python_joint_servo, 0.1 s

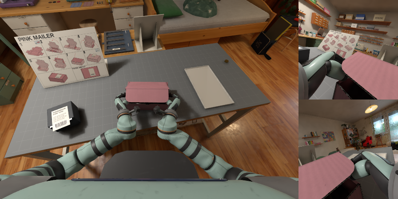R joints 7 15 -48 106 -37 -85 167, 443 -99 105, 86 31 -41, 42 -88 22, 0, tips 14 34 104, 18 47 107, 3 43 104. L joints 11 22 -52 108 -30 -90 173, 444 118 103, 86 -31 -41, -43 -88 -21, 0, tips 14 -33 104, 19 -46 106, 4 -41 105. Torso joints 348. Base. Head 0 55. Camera 79 0 625, 55 0 -84, 0 -100 0
right.servo_j([0.119, 0.259, -0.838, 1.859, -0.645, -1.482, 2.906])
right.gripper.move(0.000)
right.move_thumb(0.014, 0.034, 0.104)
right.move_index(0.018, 0.047, 0.107)
right.move_middle(0.003, 0.043, 0.104)
left.servo_j([0.184, 0.385, -0.906, 1.892, -0.520, -1.574, 3.015])
left.gripper.move(0.000)
left.move_thumb(0.014, -0.033, 0.104)
left.move_index(0.019, -0.046, 0.106)
left.move_middle(0.004, -0.041, 0.105)
torso.move(0.348)
base.move(0.000, 0.000, 0.000)
head.move(0.002, 0.959)

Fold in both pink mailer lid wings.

right.servo_j([0.103, 0.272, -0.848, 1.812, -0.725, -1.404, 2.945])
right.move_thumb(0.010, 0.058, 0.092)
right.move_index(0.016, 0.025, 0.096)
right.move_middle(0.004, 0.040, 0.102)
left.servo_j([0.136, 0.367, -0.885, 1.840, -0.657, -1.446, 3.014])
left.move_thumb(0.011, -0.057, 0.092)
left.move_index(0.016, -0.025, 0.095)
left.move_middle(0.004, -0.037, 0.102)
